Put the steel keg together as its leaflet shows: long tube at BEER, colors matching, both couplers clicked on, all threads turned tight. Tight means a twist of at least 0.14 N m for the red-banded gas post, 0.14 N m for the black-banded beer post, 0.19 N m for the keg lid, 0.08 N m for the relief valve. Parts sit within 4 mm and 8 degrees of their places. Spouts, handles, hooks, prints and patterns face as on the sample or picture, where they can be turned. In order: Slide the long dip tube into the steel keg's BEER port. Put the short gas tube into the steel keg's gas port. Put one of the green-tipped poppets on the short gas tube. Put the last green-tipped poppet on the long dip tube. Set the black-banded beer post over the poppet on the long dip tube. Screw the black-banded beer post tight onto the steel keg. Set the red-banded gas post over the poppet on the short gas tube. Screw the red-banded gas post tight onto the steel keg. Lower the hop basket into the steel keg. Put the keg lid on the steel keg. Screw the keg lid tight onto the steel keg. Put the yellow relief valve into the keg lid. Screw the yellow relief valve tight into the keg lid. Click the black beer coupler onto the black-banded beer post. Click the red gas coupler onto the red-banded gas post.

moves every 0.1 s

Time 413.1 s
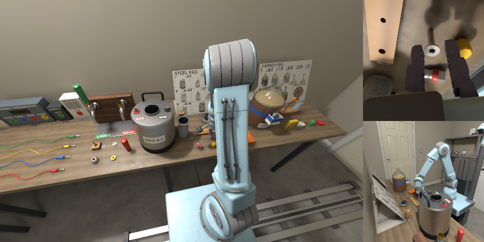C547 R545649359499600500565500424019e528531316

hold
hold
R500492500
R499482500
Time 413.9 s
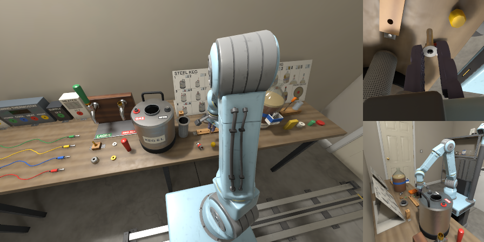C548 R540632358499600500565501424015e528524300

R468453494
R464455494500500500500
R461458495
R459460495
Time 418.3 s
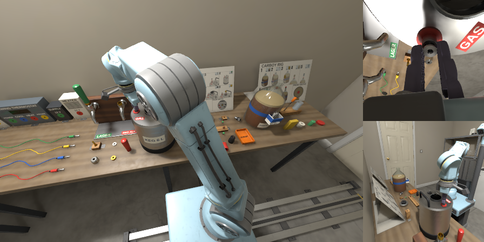C547 R448597359499600502566502424014e498532295

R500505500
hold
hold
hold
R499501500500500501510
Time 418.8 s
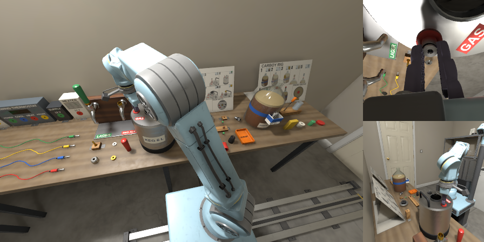C547 R448598359499600501565502424014e498532295

R499501501500500501509
hold
hold
R500501500500500499503
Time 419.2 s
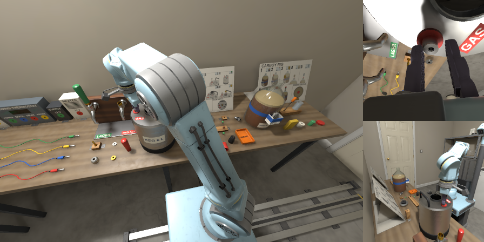C547 R448598359498600501565502424024e498532295

hold
R499500501
R498500502
R500496502
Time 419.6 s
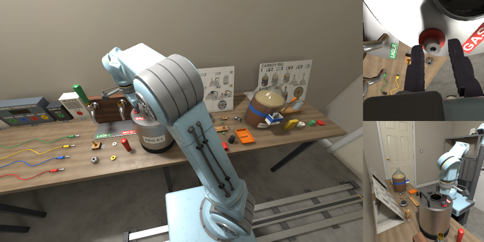C548 R448598359499600501566501424027e498533295

R505488500
R517484499
R532485497500499500500
R545489497500496500500
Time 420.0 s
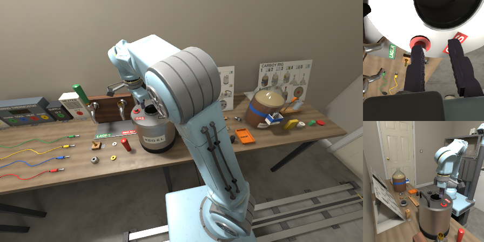C547 R458592358499600501566502425027e504529293

R553493497500494500500
R556499497500493500500
R556504498500491500500
R555508500499490500500
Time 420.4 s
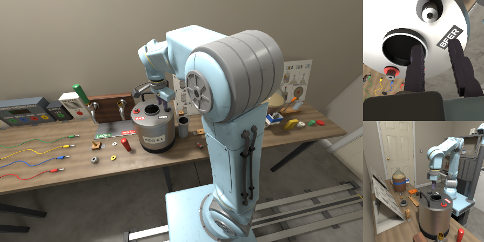C547 R482592358498600501575502434027e519522288

R555511501499490499500
R554514501500490499500
R553518501500490499500
R552521502500490499500
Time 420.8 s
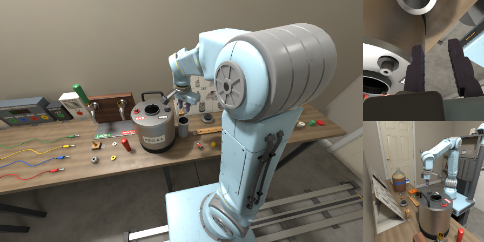C547 R506599358499600501585501447027e529520285

R552523503500490500500
R550525504499490500500
R548528505499490499500
R547530505500490499500
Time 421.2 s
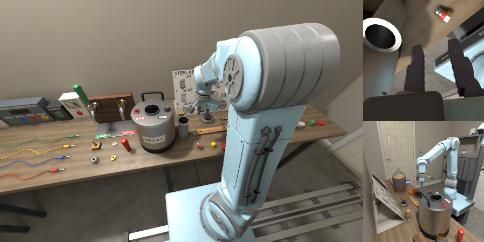C548 R528611360499600500592501461027e532520288

R546531505500490499500
R545534505500490499500e498507525
R543536505500490499500
R541537506500490500500
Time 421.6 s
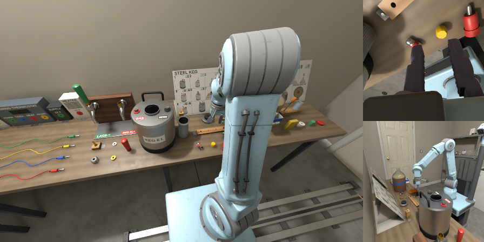C547 R547626363499600500597500475027e532523299

R539539507500491500500
R534539506500494499500
R529538505501496499500
R520531504
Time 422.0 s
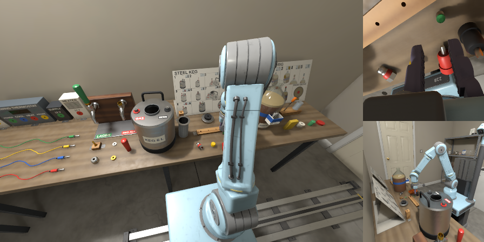C548 R561643365500600500599500484027e537530315

R511522502500499500500
R504513501
hold
hold
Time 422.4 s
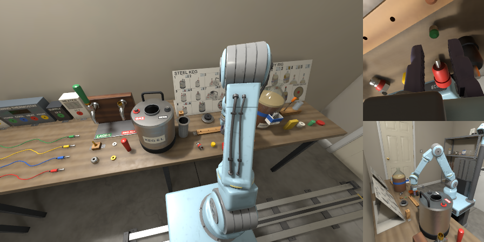C547 R563648366500600500599500484027e539534321

R500500500
hold
R502503500500500500494
R504509501
R504513501
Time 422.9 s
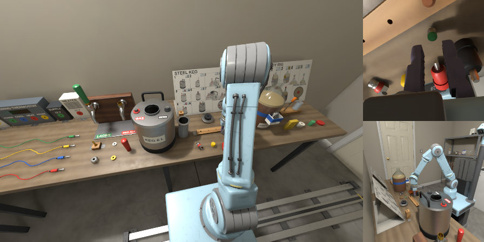C547 R564650366500600500599500484021e540534322

R503514501
R502513500
R500511500
R500506499501500500479
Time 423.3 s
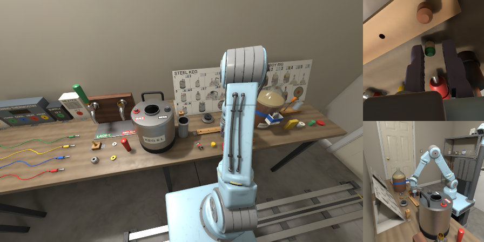C547 R565656366500600500599500484021e541537326

hold
R501500500
hold
hold
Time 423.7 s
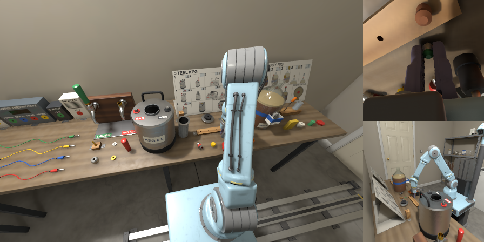C547 R565656366500600501599500484010e542537326

hold
R499492499
R496483498
R488473495
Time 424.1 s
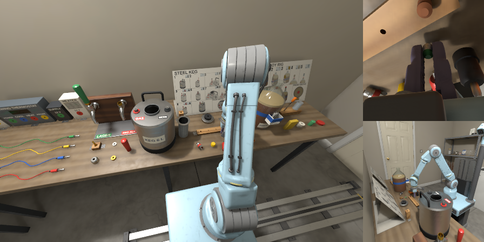C547 R565652366500600501599500484010e541535324

R477467491499499500500
R469462488499498500500
R464459489500497500500
R461459489500496500500
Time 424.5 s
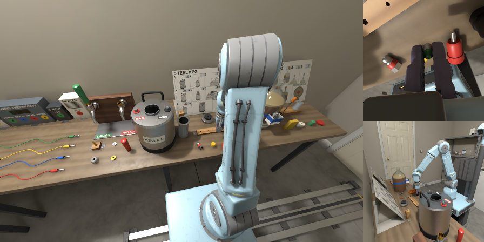C547 R552636361500600501599500487010e534526307

R459460489500496500500
R457461490500496500500
R455463490500496500500
R454466492499497500500
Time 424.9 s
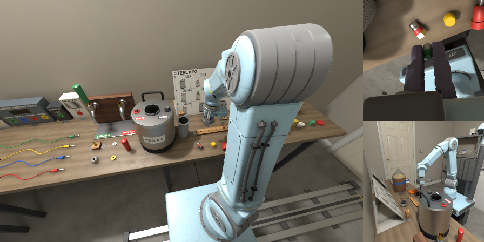C547 R533619356500600501600500493010e533520289

R454467493499497501500
R451468494500496501500
R450470494
R449472496500499500500
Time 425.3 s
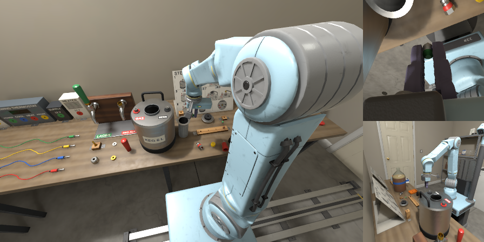C547 R512605353500600501600500497010e533519282

R449474497
R447477498
R445480500
R444484502
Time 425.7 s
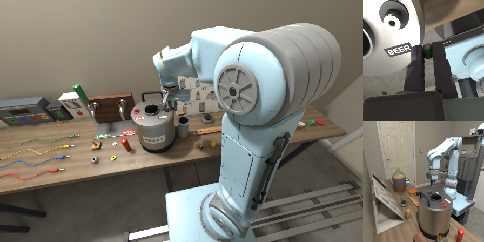C547 R489594352500600501600500497010e527520284

R443487503e469508512
R443491505
R443495506
R449500508
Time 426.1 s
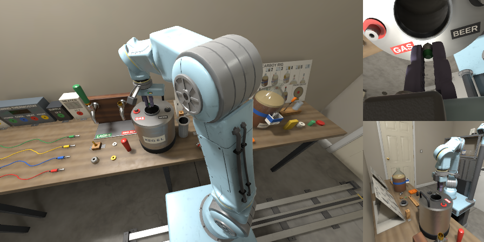C547 R464590354501600500600500497010e513525290

R455504508
R467507507
R480507505
R491504503
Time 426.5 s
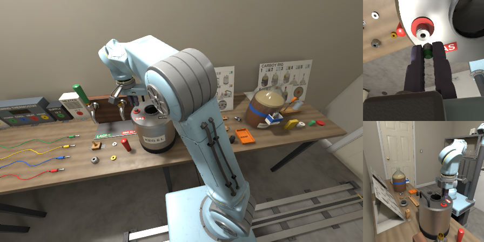C547 R449592357500600500600500497010e502531296

hold
hold
hold
hold
R501502500
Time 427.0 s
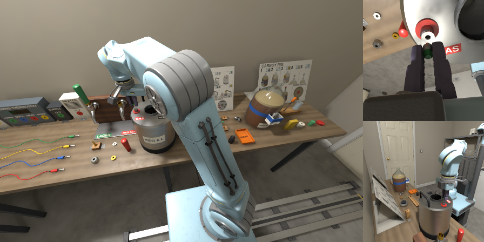C547 R448593357500600500600500498010e502531296

R501504500
R501505500
R500505500
R500505500
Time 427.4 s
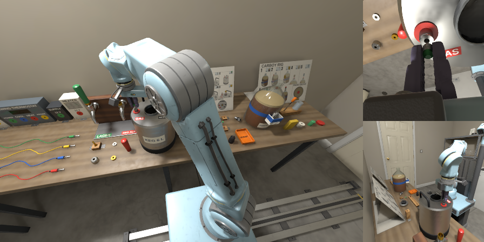C547 R448594357500600500600500498010e502531296

R500506500
R500506500
R500505500
hold
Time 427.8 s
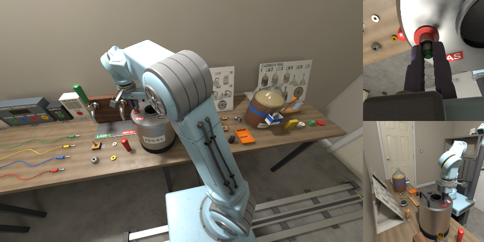C547 R448597357500600500600500497010e501531297

hold
hold
R500500500500500501510
R499500500500500501508
hold
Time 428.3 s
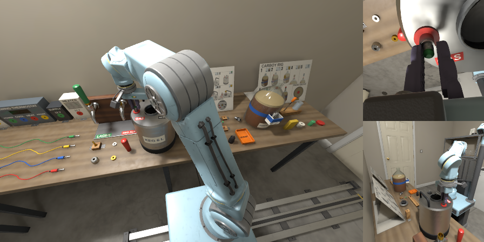C547 R448597357499600500600501498018e502531297

hold
R500500500500500500504
hold
R499500500
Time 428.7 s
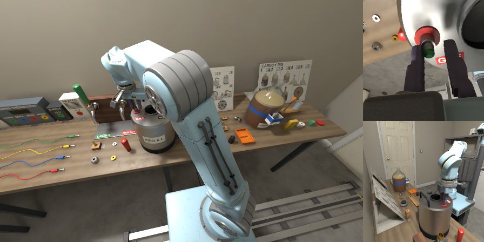C547 R448597357499600500600501498022e502531297

R498499500
R498494500
R500487500
R509485503
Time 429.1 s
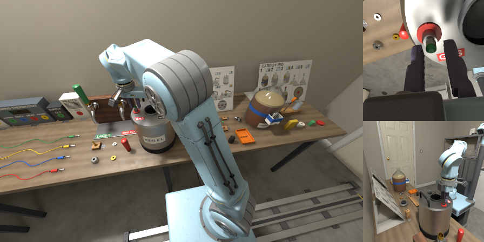C547 R448594357499600500600501498022e502531296

R524488507
R539494511
R550500514
R556505515
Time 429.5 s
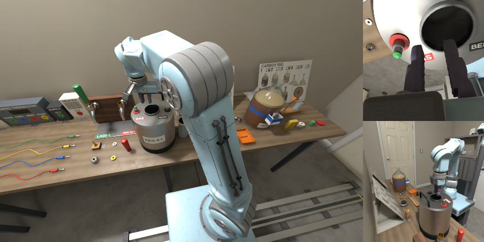C547 R463591362499600501600501498022e510527296

R558508515500499499500
R557511515
R557514515
R557516515500500500503
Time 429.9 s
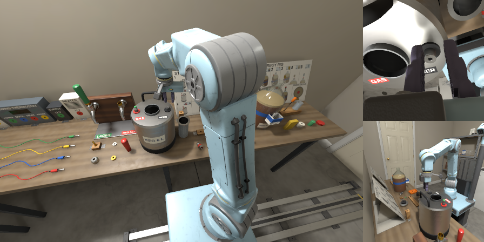C547 R488596368500600501600500499022e520524296

R556517514
R555519514
R554521514500499500500
R554523514e507504515
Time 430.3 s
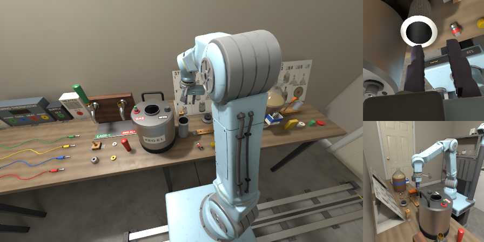C547 R512605375499600500600501499025e526524299

R553524513
R552526513500499499500
R552528513
R550531512
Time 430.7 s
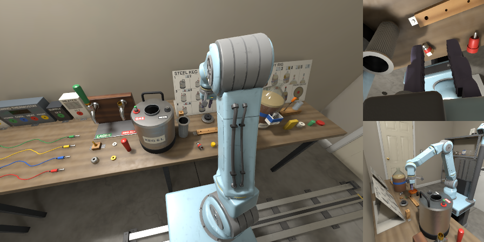C548 R536616381499600500600501501025e530527308

R549532512
R547534512
R546538511500499500500
R540540509
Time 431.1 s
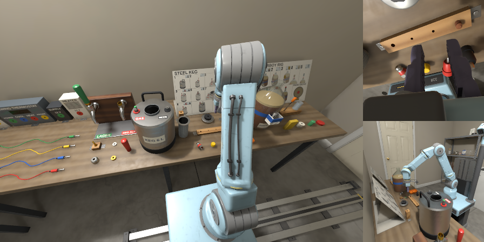C547 R557632386499600500600501501025e537534322

R532540507
R521535505500500499500
R511526503
R503515501
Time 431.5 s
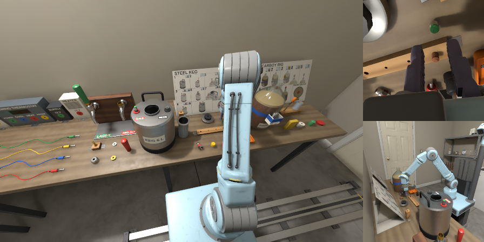C548 R567647388500600500600500502025e542542332

R501506500
hold
hold
hold
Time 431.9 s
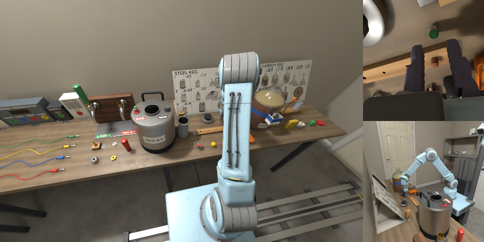C547 R567648389500600500600500502025e543543333

R502506500500500500495
R504512501
R503515501
R502514501
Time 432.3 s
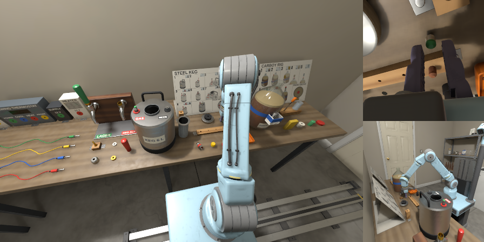C547 R568653389500600500600500501020e544545335

R501511500
R500508500500500500480
R500504500
hold
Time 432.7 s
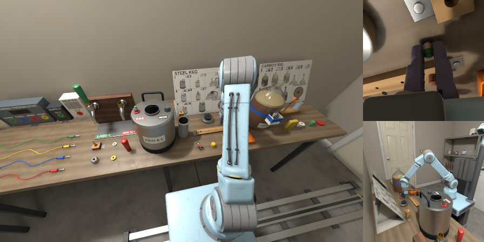C547 R568656389500600500600500501011e544547337

hold
hold
hold
R501493500
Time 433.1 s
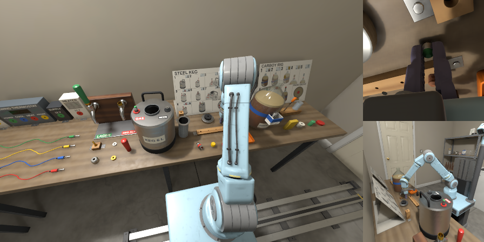C548 R569656389500600500600500501010e544547337

R499483499
R490473496
R480469493
R470465490
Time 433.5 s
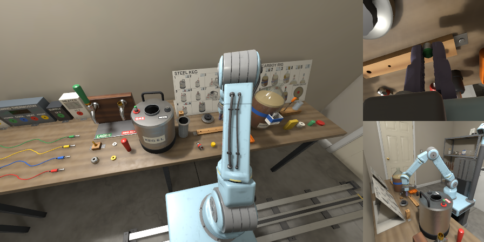C548 R563644387500600500600500501010e541541331

R462464487e476478469
R457465485
R457467485500501500500
R457467485
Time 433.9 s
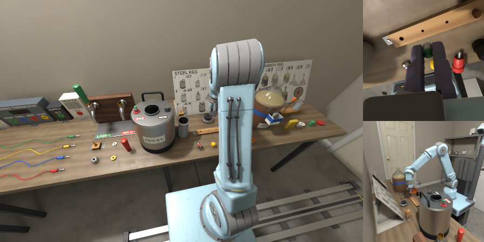C547 R544628380500600501600500500010e532531316

R456468485
R456469486
R456469486499501501500
R455470485
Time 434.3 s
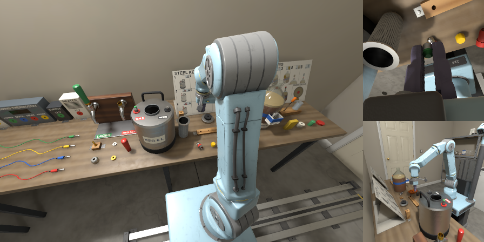C547 R525615374500600500600500499010e528525303

R455470485500501500500
R454470485
R454471485
R454472486
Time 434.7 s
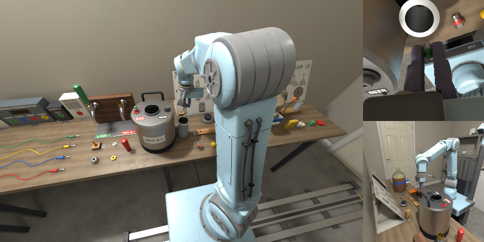C547 R505601367500600500600500499010e526522293

R454473486499501500500
R458477487
R464483488
R474491491
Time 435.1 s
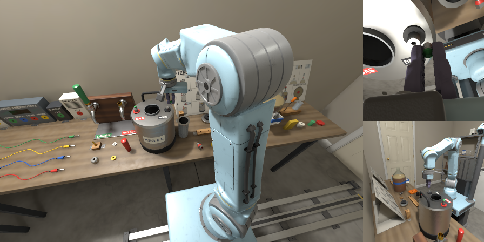C547 R488592361500600499600500498010e523522290

R483499495
R492501498500500501500
hold
R500500500
